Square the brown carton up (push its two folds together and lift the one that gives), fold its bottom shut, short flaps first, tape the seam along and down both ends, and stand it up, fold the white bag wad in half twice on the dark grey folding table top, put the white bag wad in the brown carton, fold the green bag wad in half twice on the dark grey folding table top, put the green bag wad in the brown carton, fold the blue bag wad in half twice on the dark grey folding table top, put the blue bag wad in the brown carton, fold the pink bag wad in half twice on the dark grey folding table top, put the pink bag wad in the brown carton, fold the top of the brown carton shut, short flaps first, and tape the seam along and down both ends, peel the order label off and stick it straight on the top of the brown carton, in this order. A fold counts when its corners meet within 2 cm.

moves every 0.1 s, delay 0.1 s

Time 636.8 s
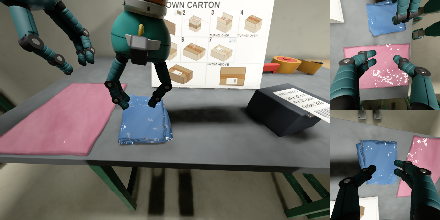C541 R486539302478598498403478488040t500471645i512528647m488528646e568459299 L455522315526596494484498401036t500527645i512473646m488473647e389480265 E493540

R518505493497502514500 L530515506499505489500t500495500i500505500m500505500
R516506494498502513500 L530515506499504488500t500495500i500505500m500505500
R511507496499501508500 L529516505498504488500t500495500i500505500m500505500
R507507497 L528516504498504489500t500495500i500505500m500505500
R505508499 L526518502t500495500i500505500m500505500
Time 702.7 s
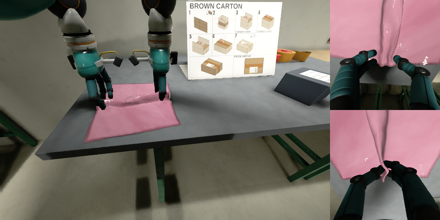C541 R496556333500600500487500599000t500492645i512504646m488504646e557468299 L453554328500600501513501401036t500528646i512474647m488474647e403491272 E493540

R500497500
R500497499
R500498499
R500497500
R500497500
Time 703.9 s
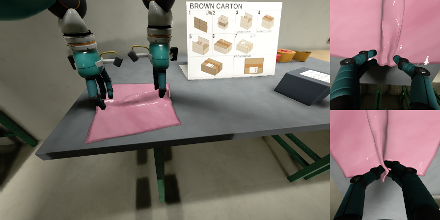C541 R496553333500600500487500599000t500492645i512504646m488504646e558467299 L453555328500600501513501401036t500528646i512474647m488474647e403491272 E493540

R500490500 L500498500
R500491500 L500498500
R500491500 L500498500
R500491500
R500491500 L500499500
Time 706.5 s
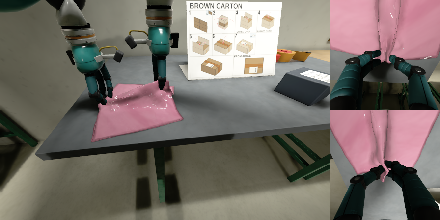C541 R496545333500600500487500599000t500492645i512504646m488505646e559462299 L454551327500600501512501401017t500518645i512483647m488484646e403490272 E493540

hold
L500501500
L500506500
L500512500
L500512500
L500509500
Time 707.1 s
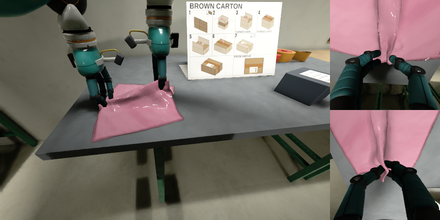C541 R496545333500600500487500599000t500492645i512504646m488505646e559462299 L454554327500600501512501401017t500518645i512483647m488484646e403491272 E493540

L500505500
hold
hold
Li500499500
hold
Lt500501501m500499500
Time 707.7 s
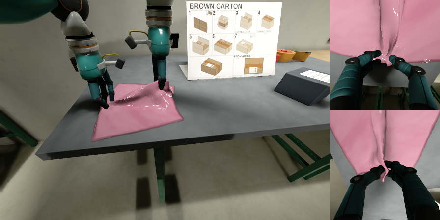C541 R496545333500600500487500599000t500492645i512504646m488505646e559463299 L454555327500600501512501401017t500518645i512483646m488483646e403492272 E493540

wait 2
Lt500497501i500503501m500503501
Lt500496500i500504500m500504500
L500503500t500495500i500505500m500505500
Lt500495500i500505500m500506500
Lt500495500i500505500m500505500
L500503499499500500500t500495500i500505500m500506500
Lt500495500i500506500m500507500
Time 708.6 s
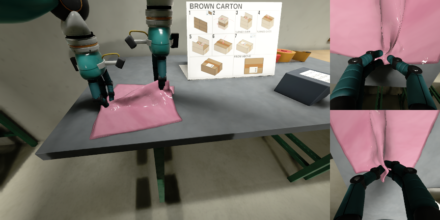C541 R496545333500600500487500599000t500492645i512504646m488504646e559463299 L454555327500600501512501401007t500513646i512488647m488488647e404492272 E493540

Lt500500499m500507499
L499503499i500506499m500508499
Lt500500499i500507499m500508499
Lm500507499
L500503499t500499500i500506500
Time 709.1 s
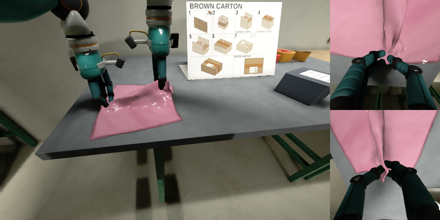C541 R496545333500600500487500599000t500492645i512504646m488505646e559463299 L454555327500600501512501401002t500514646i512494647m488495648e404492272 E493540

Lt500489496i500508497m500509496
Lt500479490i500515492m500516491
Lt500472484i500520487m500522487
Lt500475486i500519489
hold
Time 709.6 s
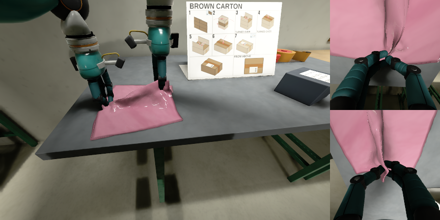C541 R496545333500600500487500599000t500492645i512504646m488505646e559463299 L454555327500600501512501401000t500508644i512499646m488500646e404492272 E493540

Lm500517490
Lt500483490m500510494
hold
hold
L500497500
L500495500m500509495
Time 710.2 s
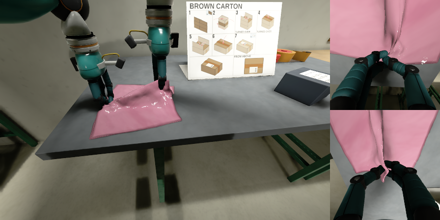C541 R496545333500600500487500599000t500492645i512504646m488504646e559462299 L454555327500600501512500401000t500502641i512498646m488509642e404492272 E493540

L500496500t500496497i500506495m500497500
Lt500517503i500483500m500479504
Lt500528504i500473501m500458505
L500500500t500533504i500467502
Lt500526503i500477501m500469504
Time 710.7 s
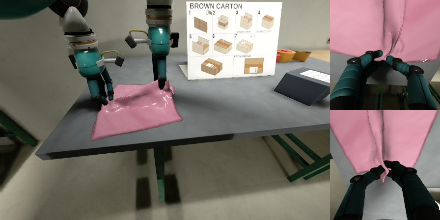C541 R496545333500600500487500599000t500492645i512504646m488504646e559462299 L454554327500600500512500401018t500519644i512481647m488486645e403492272 E493540

Lm500486500
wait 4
L500500500
hold
hold
L500499500
hold
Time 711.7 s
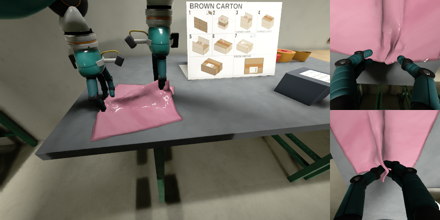C541 R496545333500600500487500599000t500492645i512504646m488505646e559462299 L454554327500600500512500401055t500537645i512465647m488464647e403491272 E493540

hold
hold
L500500500
L500499500
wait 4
L500499500
hold
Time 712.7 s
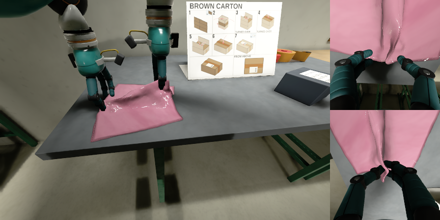C541 R496545333500600500487500599000t500492645i512504646m488505646e559462299 L454553327500600500512500401055t500537645i512465647m488464647e403491272 E493540

hold
hold
L500499500
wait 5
L501500500t500505500i500494500m500495500
hold
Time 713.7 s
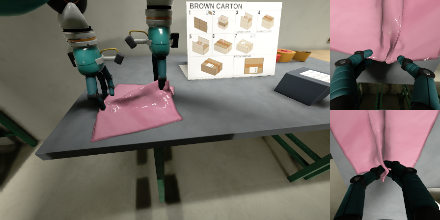C541 R496545333500600500487500599000t500492645i512504646m488505646e559462299 L454553327500600500512500401055t500537645i512465647m488464647e403491272 E493540

L502500499
L502500499t500502500i500498500
L502500500
L502500500
hold
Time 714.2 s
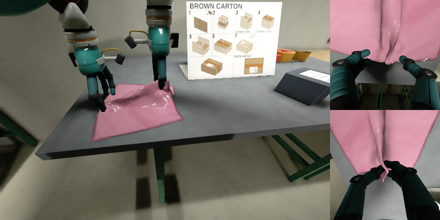C541 R496545333500600500487500599000t500492645i512504646m488505646e559462299 L455553327500600500512500401065t500542645i512459647m488460647e404491272 E493540

hold
hold
L500504500
L500508500
L500510500
L500508500
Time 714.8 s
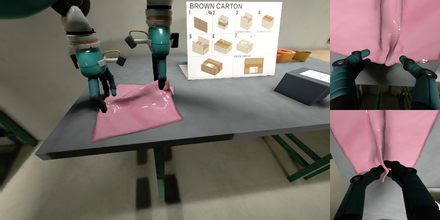C541 R496545333500600500487500599000t500492645i512504646m488504646e559462299 L455554327500600500512500401065t500542645i512459647m488460647e404492272 E493540

L500505500
hold
Lm500499500
L499504499
hold
hold
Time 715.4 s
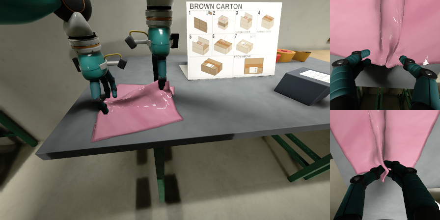C541 R496546333500600500487500599000t500492645i512504646m488505646e559463299 L455556327500600501512501401065t500542645i512459646m488460646e404493272 E493540

Lm500499500
L499504499500500500500
Lt500495500i500505500m500505500
hold
Lt500495500
L500504499t500495500i500505500m500505500
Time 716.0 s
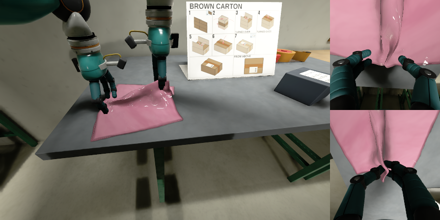C541 R496545333500600500487500599000t500492645i512504646m488504646e559463299 L455556327500600502512502401059t500539645i512462646m488463646e404493272 E493540

L500505499500500501500t500495500i500505500m500505500
Lt500495500m500505500
L499504499i500505500m500505500
Lt500495500m500505500
Li500504500m500505500
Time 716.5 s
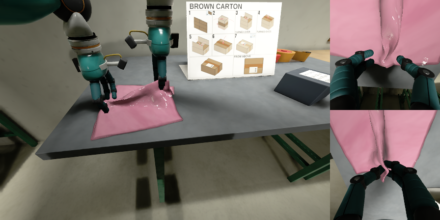C541 R496545333500600500487500599000t500492645i512504646m488505646e559463300 L455556327500600502511502401049t500535645i512467646m488468646e404493272 E493540

Lt500496500i500504500m500504500
Lt500496500i500504500m500504500
Lt500496500i500504500m500504500
L499505500t500496500i500504500m500504500
Lt500496500i500504500m500504500
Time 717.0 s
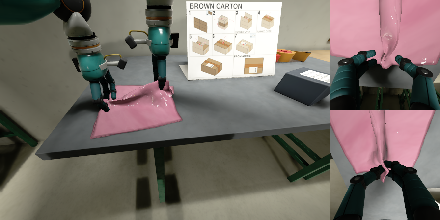C541 R496545333500600500487500599000t500492645i512504646m488504646e559463300 L455556327500600502512502401041t500531645i512472646m488474646e404493272 E493540

Lt500496500i500504500m500504500
L499504500t500496500m500504500
Lt500501501i500504501m500504501
Lm500504501
Lt500502500i500504500m500504500
L499505499t500501500i500505500m500505500
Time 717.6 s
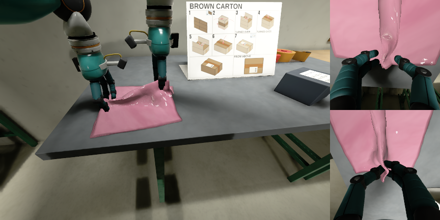C541 R496545333500600500487500599000t500492645i512503646m488504646e559463299 L455555327500600502512502401033t500530646i512478647m488481647e404493272 E493540

Li500505500m500505500
Lm500505500
Li500504500m500505500
Li500504500m500505500
Li500504500m500504500
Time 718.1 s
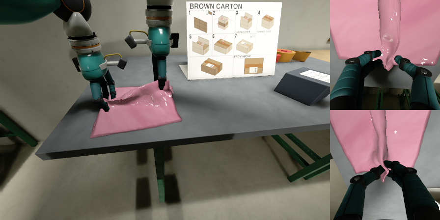C541 R496545333500600500487500599000t500492645i512503646m488504646e559463299 L455556327500600502512502401027t500530645i512485646m488488646e404493272 E493540

Li500504500m500504500
Li500504500m500504500
Lm500504500
Li500503501m500504501
Li500503501m500504501
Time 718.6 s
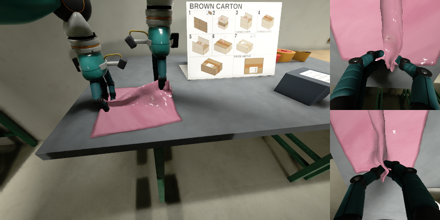C541 R496545333500600500487500599000t500492645i512503646m488504646e559463299 L455556327500600502512502401021t500530645i512490646m488494646e404493272 E493540

L499505499i500504500m500504500
Li500504500m500504500
Li500504500
hold
Li500504500
